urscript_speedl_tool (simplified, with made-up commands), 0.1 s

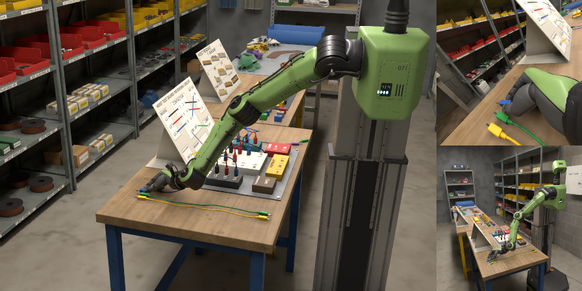R -246 863 1600, -82 58 -1, -3 -1 100, 3, tips 15 34 125, 16 59 126, 7 44 75, -10 40 66. Base. Camera 1676, 0 40 92, 100 -1 0

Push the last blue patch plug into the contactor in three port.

speedl(in_tool([0.000, 0.000, 0.000, 0.00, 0.00, 0.00]), a=5)
rq_move(255)
set_thumb([0.010, 0.090, -0.040])
set_index([0.020, -0.083, -0.040])
set_middle([0.000, 0.000, -0.010])
set_ring([0.000, 0.000, -0.010])
set_base([0.000, 0.000, 0.00])
